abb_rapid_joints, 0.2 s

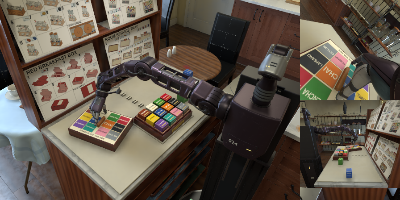R joints -16 104 -67 50 34 63 65, 222 -661 100, 0 0 -100, 98 22 0, 58, tips 12 -9 104, 13 87 104, 5 36 63, -8 34 56, -18 33 50. Torso joints 738. Base. Camera 836 63 994, -63 -44 -64, -59 81 3
MoveAbsJ [-15.7,104.0,-66.8,50.3,33.7,62.6,64.7], vmax, fine, tool0;
g_MoveTo 58.3;
Set_thumb [12.2,-9.0,103.7];
Set_index [12.6,87.4,104.4];
Set_middle [5.0,36.3,62.9];
Set_ring [-8.4,33.8,55.6];
Set_little [-18.2,32.7,50.3];
Set_torso [738.0];
Set_base [0.0,0.0,0.0];

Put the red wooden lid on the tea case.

MoveAbsJ [-16.2,101.6,-64.9,48.9,32.2,61.6,64.6], vmax, fine, tool0;
g_MoveTo 42.3;
Set_thumb [12.2,4.0,104.7];
Set_index [12.6,76.4,105.4];
Set_middle [5.0,36.3,62.8];
Set_little [-17.2,32.8,50.0];
